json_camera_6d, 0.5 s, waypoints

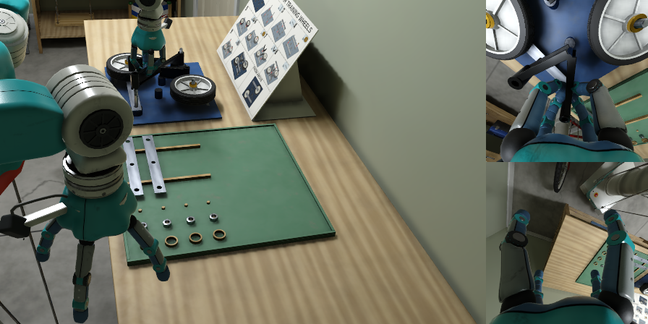R -166 119 647, -9 79 61, 12 -60 79, 126, tips 0 -73 123, 72 0 123, 0 72 123, -72 0 123. L -253 -240 1441, -15 78 61, 94 -9 34, 3, tips 0 8 120, 7 0 121, 0 -8 121, -8 0 121. Base. Camera 1677, 9 -79 -61
{"right": {"position": [-0.166, 0.119, 0.647], "rotation": [-0.988, -0.147, 0.043, 0.124, -0.597, 0.793], "gripper": 0.126, "thumb": [0.000, -0.073, 0.123], "index": [0.072, 0.000, 0.123], "middle": [0.000, 0.072, 0.123], "ring": [-0.072, 0.000, 0.123]}, "left": {"position": [-0.253, -0.240, 1.441], "rotation": [-0.316, -0.624, 0.715, 0.937, -0.086, 0.339], "gripper": 0.003, "thumb": [0.000, 0.008, 0.120], "index": [0.007, 0.000, 0.121], "middle": [0.000, -0.008, 0.121], "ring": [-0.008, 0.000, 0.121]}, "base": [0.000, 0.000, 0.000]}

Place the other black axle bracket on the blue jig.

{"right": {"position": [-0.166, 0.120, 0.647], "rotation": [-0.988, -0.147, 0.043, 0.124, -0.597, 0.793], "gripper": 0.126, "thumb": [0.000, -0.073, 0.123], "index": [0.072, 0.000, 0.123], "middle": [0.000, 0.072, 0.123], "ring": [-0.072, 0.000, 0.123]}, "left": {"position": [-0.254, -0.232, 1.449], "rotation": [-0.325, -0.625, 0.710, 0.933, -0.091, 0.347], "gripper": 0.000, "thumb": [-0.001, 0.002, 0.117], "index": [-0.019, -0.007, 0.099], "middle": [-0.003, 0.018, 0.100], "ring": [0.017, -0.008, 0.101]}, "base": [0.000, 0.000, 0.000]}
